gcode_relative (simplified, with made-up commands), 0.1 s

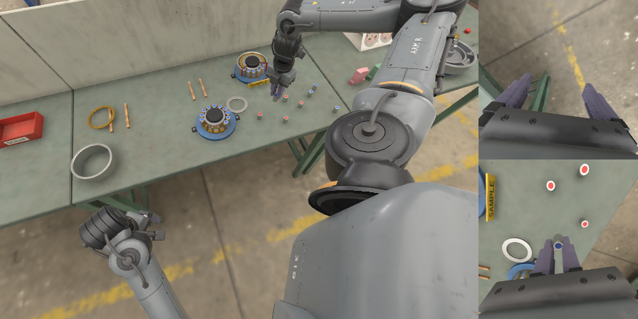R 203 -663 128, 0 0 -100, -92 40 0, 18. L 462 -35 85, 0 0 -100, 0 100 0, 94. Base. Head -73 64. Camera 178 -59 735, 12 -42 -90, -96 -29 0

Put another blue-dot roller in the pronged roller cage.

T1 G91 G1 X19.3 Y13.2 Z-0.2 A0.0 B0.1 C-0.4 S8.6
